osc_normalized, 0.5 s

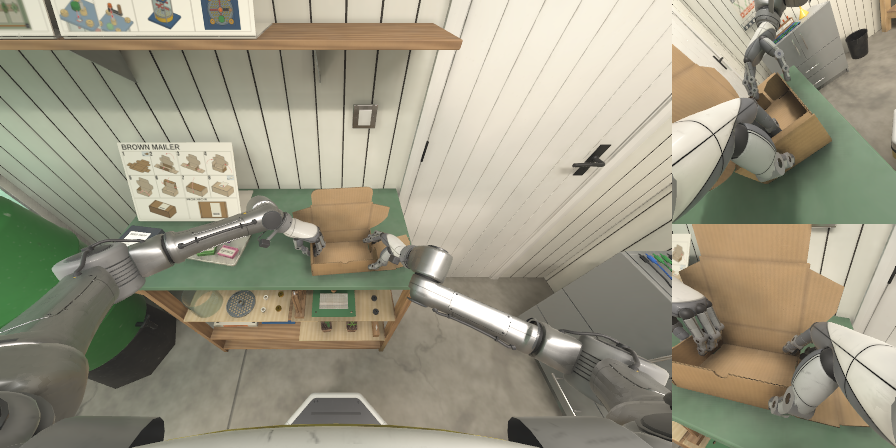R 562 -111 58, 7 54 -84, 100 1 10, 81, tips 13 16 134, 25 111 135, 11 115 135, -12 115 131. L 588 83 40, 0 -9 -100, -5 99 -9, 3, tips 17 -42 132, 21 -61 134, 7 -61 134, -11 -61 131. Base. Head 0 48. Camera 133 0 695, 67 0 -74, 0 -100 0

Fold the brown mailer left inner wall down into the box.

[0.000, 0.000, 0.000, 0.000, 0.000, 0.000, -0.54, 0.000, 0.000, 0.000, 0.000, 0.000, 0.000, 0.000, 0.000, 0.000, 0.000, 0.000, 0.000, -0.002, -0.005, -0.013, 0.183, 0.009, -0.003, 1.00, 0.000, 0.000, 0.000, 0.000, 0.000, 0.000, 0.000, 0.000, 0.000, 0.000, 0.000, 0.000, 0.000, 0.000, 0.000, 0.000, 0.000]
